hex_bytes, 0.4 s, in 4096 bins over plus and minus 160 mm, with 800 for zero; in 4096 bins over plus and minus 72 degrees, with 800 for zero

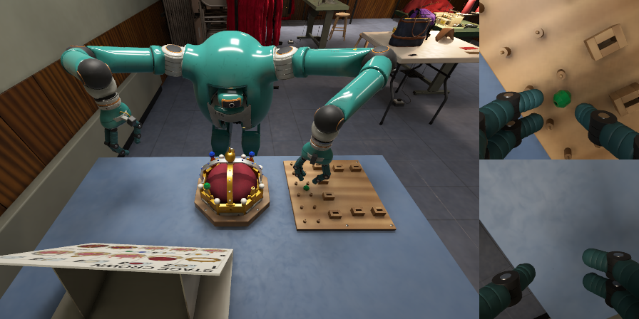R -366 449 539, 0 100 1, -45 1 -89, 40, tips 0 -29 145, 12 28 146, -12 28 146. L 224 551 479, -1 100 2, 86 2 -52, 26, tips 0 22 146, 12 -21 147, -12 -21 147. Base. Camera 1421, -1 70 72, 100 2 0

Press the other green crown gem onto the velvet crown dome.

800800800800800800AF68008008008008008008008008008058098608028017F3CB3800800800800800800800800800800800800
